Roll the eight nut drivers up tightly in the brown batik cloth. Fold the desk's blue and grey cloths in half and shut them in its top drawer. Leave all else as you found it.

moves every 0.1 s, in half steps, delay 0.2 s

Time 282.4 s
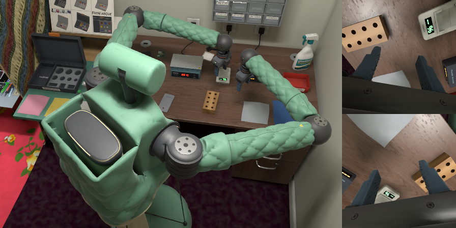C553 R588828536500600500427500432066e628760416 L561827565500600500574500568060e442756607

B509493477
B506496486
B503498494
hold
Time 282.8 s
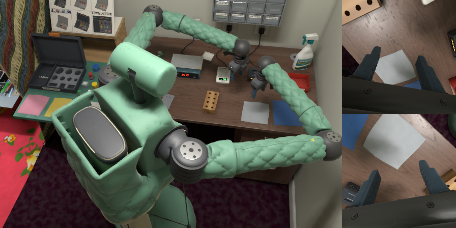C553 R602828525500600501422500437066e633760403 L577827556500600500578500562060e461756607

hold
hold
hold
hold
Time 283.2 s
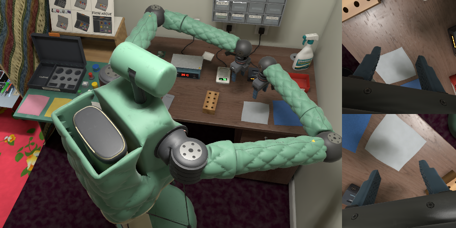C553 R602827525500600500422500438066e633760403 L577827556500600500579500562060e462756607

hold
hold
R506504472506496495466
R516514446512490487500
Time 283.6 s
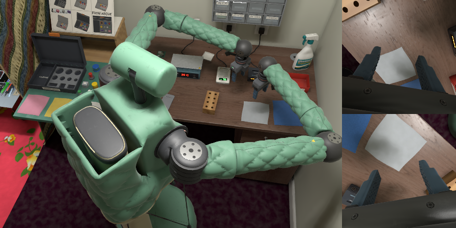C553 R602828525500600500422500438066e633760403 L578827556500600500579500562060e462757607

R521518436515488484500
R519516439515490486500
R519516439515490486500
R519516442514488485500e499506429
